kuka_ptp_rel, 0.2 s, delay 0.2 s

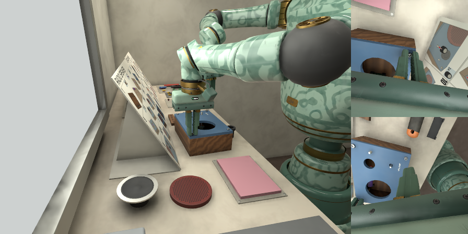R joints 96 33 -104 115 112 -93 162, 401 -111 933, -1 0 -100, -78 -63 1, 0. L joints 77 22 -85 88 104 -104 -162, 492 82 882, 1 0 -100, 99 16 1, 7. Torso joints 337. Base. Camera 556 629 1145, -3 -93 -37, -100 4 -3

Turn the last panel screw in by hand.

R: PTP_REL {A1 0.13, A2 -0.01, A3 -0.03, A4 0.23, A5 0.09, A6 -0.03, A7 0.22}
R: GRIP(40.0)
L: PTP_REL {A1 0.01, A2 0.01, A3 -0.02, A4 0.05, A5 0.00, A6 -0.01, A7 0.05}
L: GRIP(18.4)
